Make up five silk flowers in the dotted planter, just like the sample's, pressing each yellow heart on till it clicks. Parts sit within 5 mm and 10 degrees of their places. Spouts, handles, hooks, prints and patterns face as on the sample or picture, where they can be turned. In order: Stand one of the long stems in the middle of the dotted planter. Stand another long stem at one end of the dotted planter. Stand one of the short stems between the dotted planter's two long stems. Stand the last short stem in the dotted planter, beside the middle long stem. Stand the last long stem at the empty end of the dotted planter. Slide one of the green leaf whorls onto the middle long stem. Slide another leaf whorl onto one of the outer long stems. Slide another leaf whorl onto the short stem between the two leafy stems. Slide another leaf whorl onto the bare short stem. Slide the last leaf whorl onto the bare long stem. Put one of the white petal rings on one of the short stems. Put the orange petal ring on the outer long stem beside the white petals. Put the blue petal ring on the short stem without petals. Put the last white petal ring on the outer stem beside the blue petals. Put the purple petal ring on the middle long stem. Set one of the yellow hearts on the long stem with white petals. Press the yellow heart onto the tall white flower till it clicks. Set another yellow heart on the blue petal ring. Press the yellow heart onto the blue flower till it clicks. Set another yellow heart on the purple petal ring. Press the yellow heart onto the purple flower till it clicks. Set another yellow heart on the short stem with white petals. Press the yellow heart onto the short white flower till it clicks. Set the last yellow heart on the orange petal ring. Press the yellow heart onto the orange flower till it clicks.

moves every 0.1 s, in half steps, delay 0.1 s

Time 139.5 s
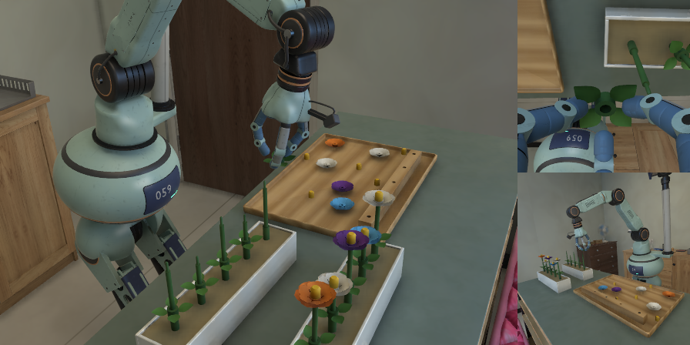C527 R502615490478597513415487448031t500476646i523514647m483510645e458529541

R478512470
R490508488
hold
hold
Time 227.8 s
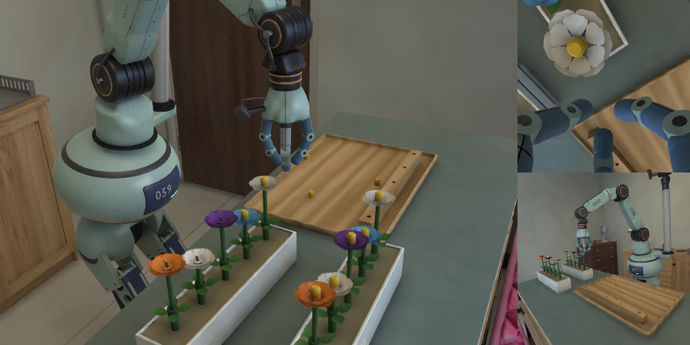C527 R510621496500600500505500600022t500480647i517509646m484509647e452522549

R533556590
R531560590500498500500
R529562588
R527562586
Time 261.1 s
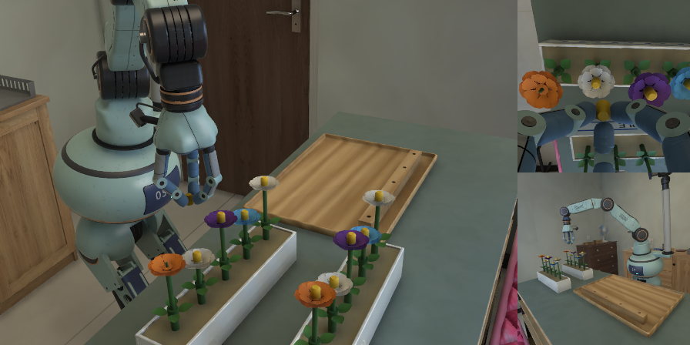C527 R470607436500600501586500551011t500484646i513507646m492505644e442539517

R473532424
R483542452
R494536478
R498518492
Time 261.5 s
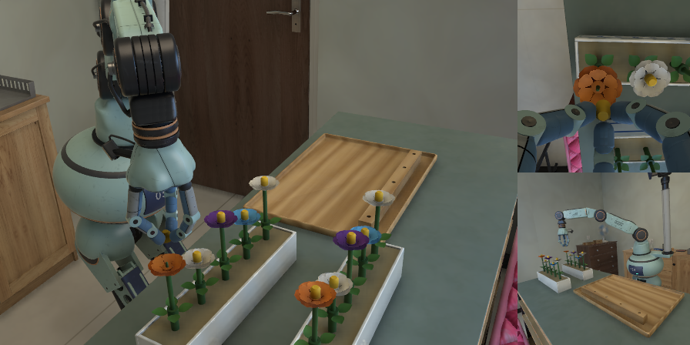C527 R464613420500600501586500551011t500484646i513507646m492505644e440557503

R500504498498500500500
hold
hold
R500512502
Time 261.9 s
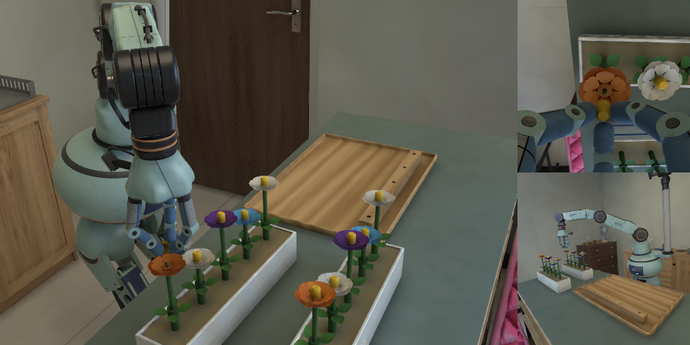C527 R464615419500600500586500551011t500484646i513507646m492505644e440558502

R498522504500500502500
R500520502
R500514500
hold
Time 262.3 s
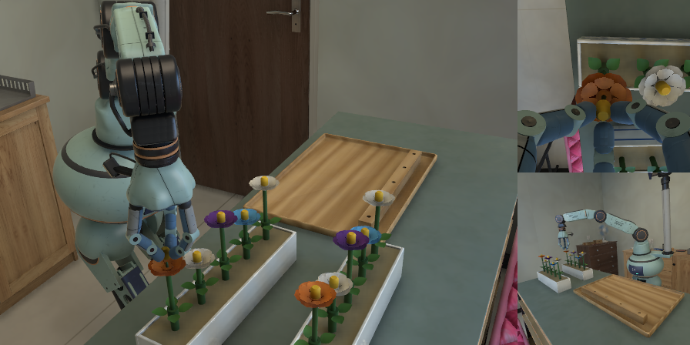C527 R464619419499600500586501551011t500484646i513507646m492505644e440557503

hold
hold
hold
R502502500
R502504500
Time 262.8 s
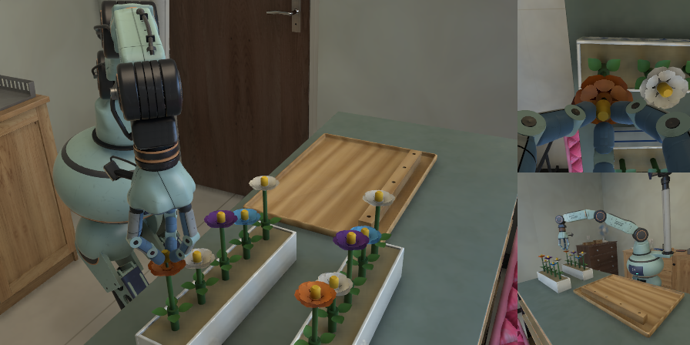C527 R464620419499600500586501551011t500484646i513507646m492505644e440557503

R500512500
R500518500
R500512500
R500504502
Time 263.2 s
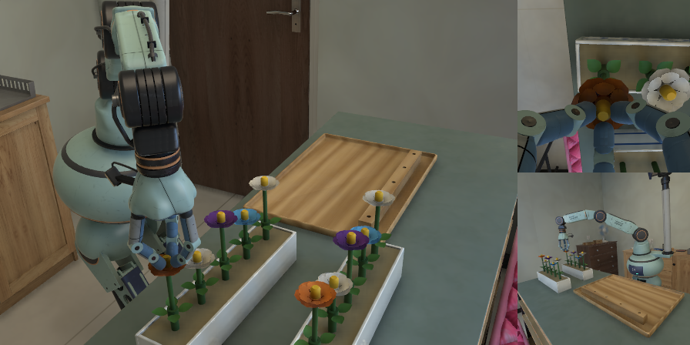C527 R464622419499600500586501551011t500484646i513507646m492505644e440557503

hold
R500500500
Rt500503499i498497499
Rt500501500i499499500
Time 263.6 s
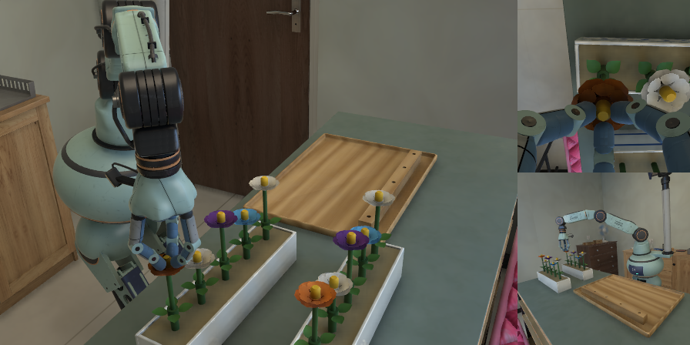C527 R464623419499600500586501551011t500484646i513507646m492505644e440557503

Rt500499500i501500500m499501500
Rt500497500i502501500m497502500
hold
Ri502501500
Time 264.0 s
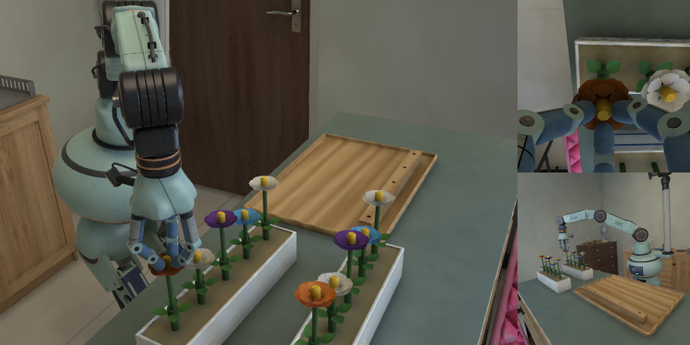C527 R464622419499600500586501551014t500482646i514508647m490506644e440557503

R500498500
R500484500
R498472500t500504501i496498500m499500503
R492478502
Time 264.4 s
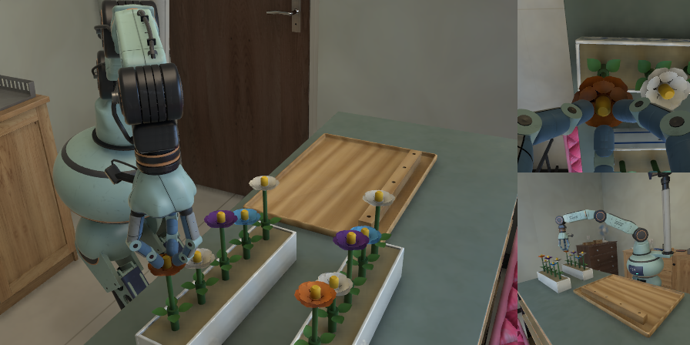C527 R464620419499600500586501551017t500481646i515509647m489507644e440557503

R488492504500500498500t500504500i495497500m501499502
R492500504t500506500i495497500m504498500
R496502502i495497500m505497500
R500510500t500505500i495497500
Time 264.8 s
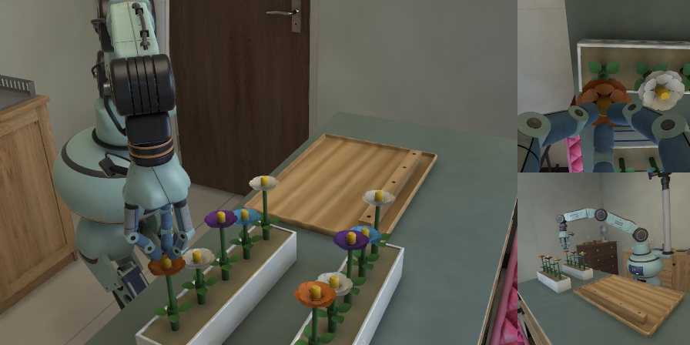C527 R462618420500600500586500551007t500488647i510506647m490506647e439554504

R500520498t500505500i495497500m504497500
R500526500t500505500m505497500
R500530500t500502499i497498498m503498498
R500536498502500500500t500505497i493496495m507496495
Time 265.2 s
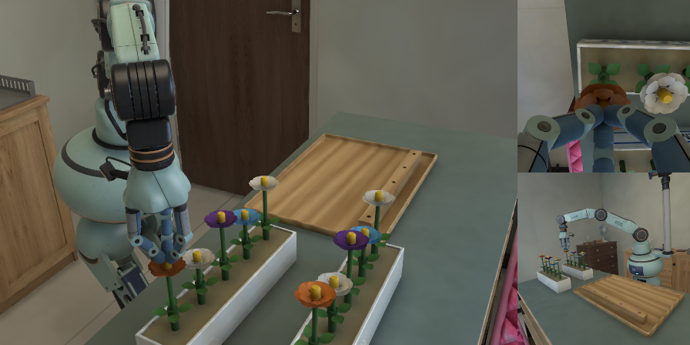C527 R462620420500600499586500551000t500492647i506504648m492504648e439554504

R500540498i492495495m508496495
R500540498t500505497m508495496
R500536498
R500514496
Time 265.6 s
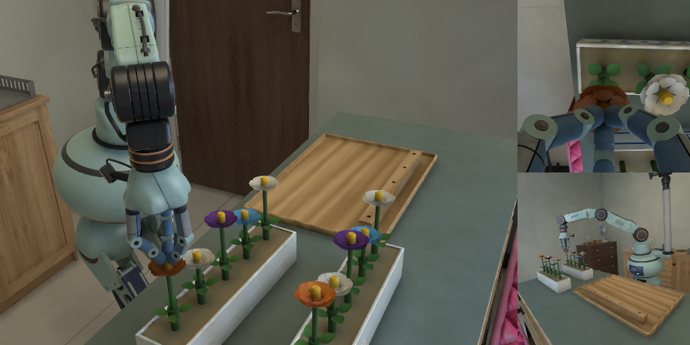C527 R462621420501600499586500552001t500492646i506504646m492505646e439554504

R500486496
R500462498
R500444502
R500460502t500505498i492495495m508496495
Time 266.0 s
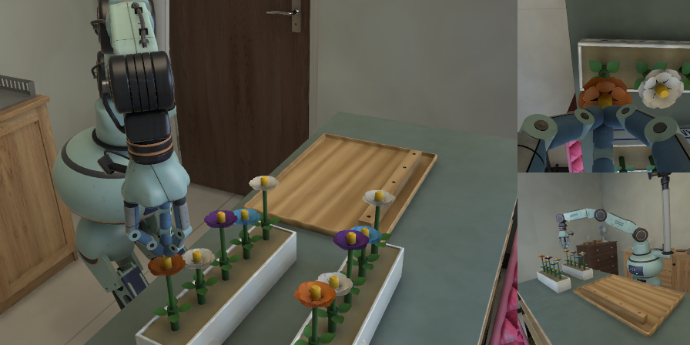C527 R462616420500600500586500551000t500492646i506503646m493503646e439555504

Rt500506497i491495494m509495494
R500500498t500507497i490494494m510495494
Rt500508496i489494493
hold
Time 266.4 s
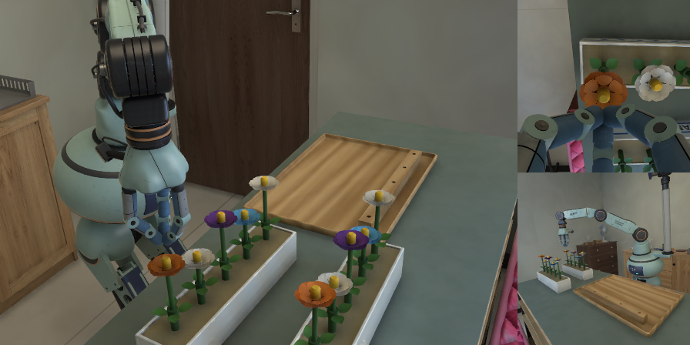C527 R462612420500600500586500551000t500492646i506503646m494503646e439555503

Rt500506497i491495495m509495495
Rt500502499i496498498m503498498
Rt500501499
R488494506t500499499i498500498m501500498
R470486516t500493500i505504499m495503499
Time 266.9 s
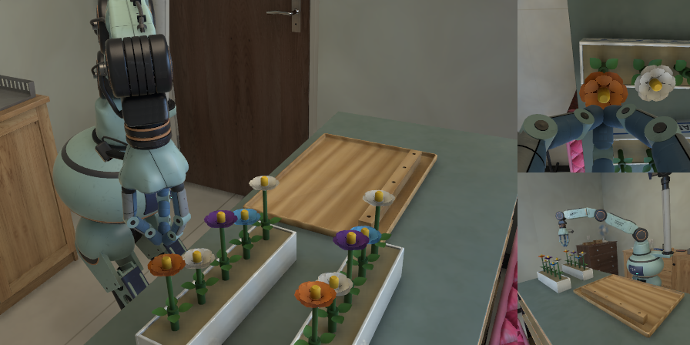C527 R462612420500600500586500551000t500492646i506503647m493503646e439555503

R448480531t500487500i512508500m489507500
R429480543t500487501i514508501m488508501
R417482549
R415486551i505502501
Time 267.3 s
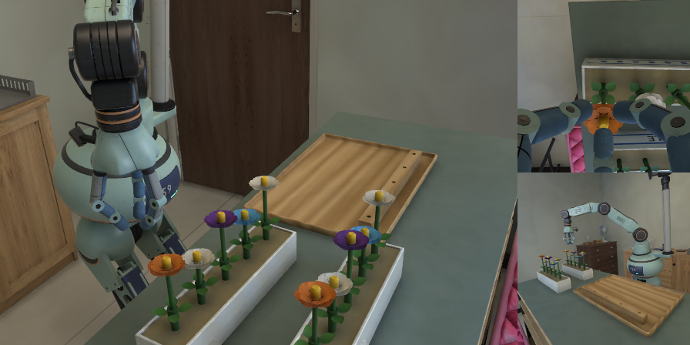C527 R449608427500600500586500551024t500479646i517510646m483510646e434542511

R427494543
R446504533
R468506518
hold
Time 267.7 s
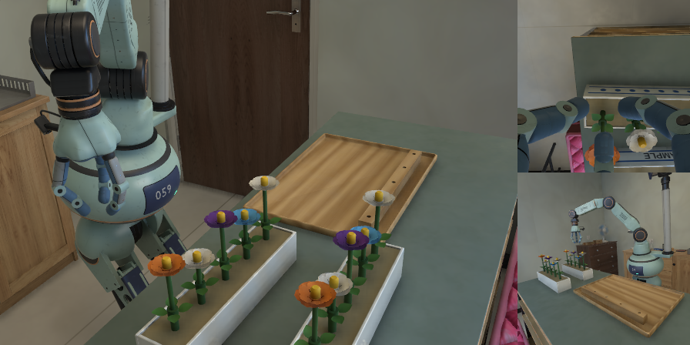C527 R435607436501600500586500551030t500477647i520511647m480512647e428531521

R498502500
R502502500
hold
hold
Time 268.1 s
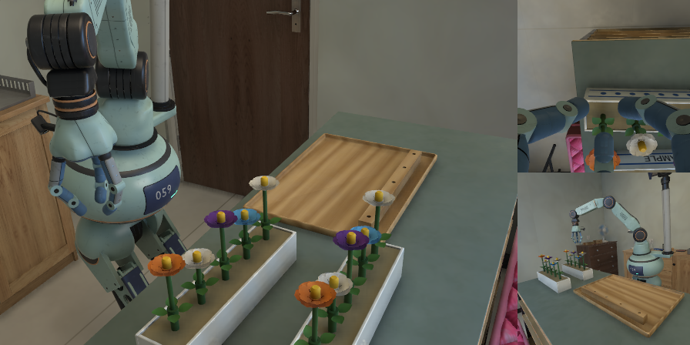C527 R434608436500600500586500551030t500477647i520511647m480512647e427530522

hold
hold
hold
hold
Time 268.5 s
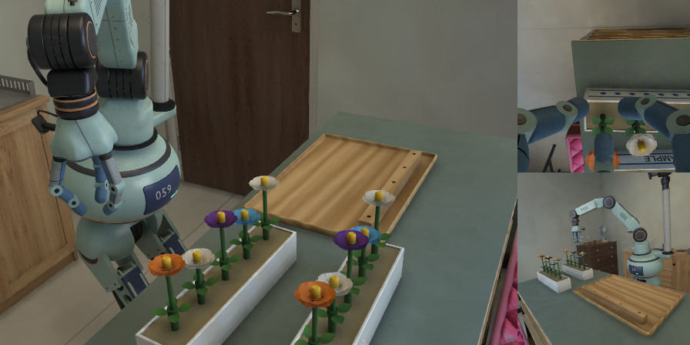C527 R434608436500600500586500551030t500477647i520511647m480512647e427530521

hold
hold
hold
hold
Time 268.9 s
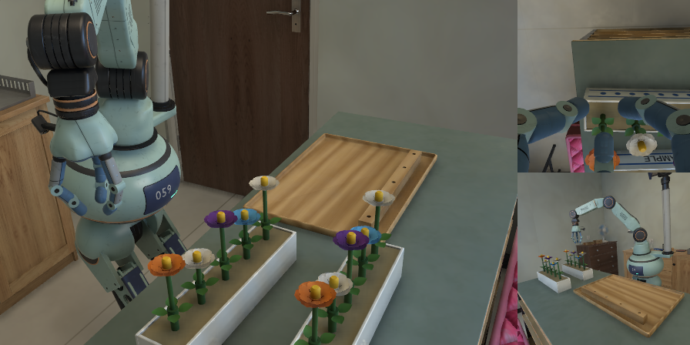C527 R434608436500600500586500551030t500477647i520511647m480512647e427530521

done
